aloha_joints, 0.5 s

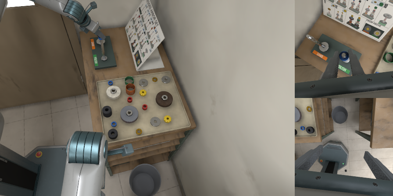R joints 99 34 -80 116 -77 100 -96, 507 -125 342, 0 0 -100, 0 -100 0, 128. L joints 74 98 -80 123 59 -75 79, 453 648 217, 34 36 -87, 73 -68 0, 28. Torso joints 777. Base. Camera 589 -253 1020, 11 51 -85, 99 -7 8
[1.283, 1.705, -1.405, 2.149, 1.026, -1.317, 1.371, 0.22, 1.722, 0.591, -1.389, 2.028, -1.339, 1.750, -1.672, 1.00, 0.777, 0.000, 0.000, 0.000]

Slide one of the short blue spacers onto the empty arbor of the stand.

[1.132, 1.641, -1.550, 2.089, 0.819, -1.115, 1.542, 0.16, 1.722, 0.591, -1.389, 2.028, -1.339, 1.750, -1.672, 1.00, 0.777, 0.000, 0.000, 0.000]
